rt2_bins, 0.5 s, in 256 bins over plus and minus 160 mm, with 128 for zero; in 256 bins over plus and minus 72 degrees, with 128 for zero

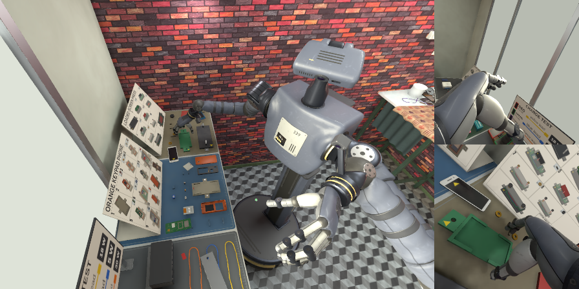R 297 -611 889, -1 -5 -100, 93 -37 1, 88, tips 15 -5 125, 24 98 126, 6 99 126, -10 40 66, -22 39 59. L 483 245 1409, 80 -46 -38, -58 -73 -35, 96, tips 15 12 123, 21 -106 124, 4 -106 125, -13 -107 122, -28 -104 102. Base. Camera 678 314 1805, -40 -57 -72, -83 56 1

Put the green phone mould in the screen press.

0 129 127 116 128 128 128 21 128 128 128 128 128 128 128 128 128 128 128 128 128 128 128 128 128 128 128 128 128 0 128 128 128 128 128 128 128 128 128 128 128 128 128 128 128 128 128 128
